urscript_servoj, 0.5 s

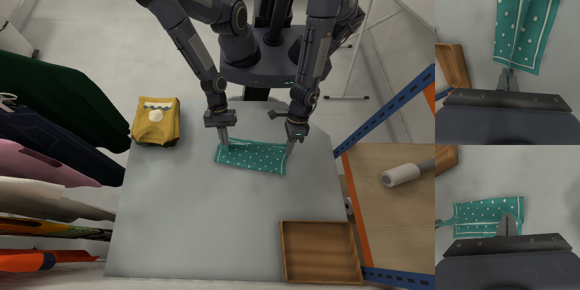R joints 29 38 19 132 16 -25 -31, 449 -206 59, 58 18 -79, -8 -96 -28, 1. L joints -56 60 -39 116 -26 -5 -35, 479 30 58, 50 -4 -87, -86 8 -50, 2. Torso joints 535. Base. Camera 817 -208 817, -42 -3 -91, -3 100 -2
servoj([0.5135, 0.6566, 0.3324, 2.3002, 0.2837, -0.4375, -0.5481]) # right
rq_move(252) # right
servoj([-0.9811, 1.0446, -0.6805, 2.0164, -0.4597, -0.0861, -0.6139]) # left
rq_move(251) # left
set_torso([0.535])
set_base([0.000, 0.000, 0.0000])

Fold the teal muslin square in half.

servoj([0.5624, 0.7557, 0.3350, 2.3159, 0.2051, -0.5389, -0.5354]) # right
rq_move(255) # right
servoj([-1.0038, 1.1422, -0.7035, 2.0443, -0.4149, -0.1858, -0.5939]) # left
rq_move(254) # left
set_base([0.000, 0.000, 0.0001])
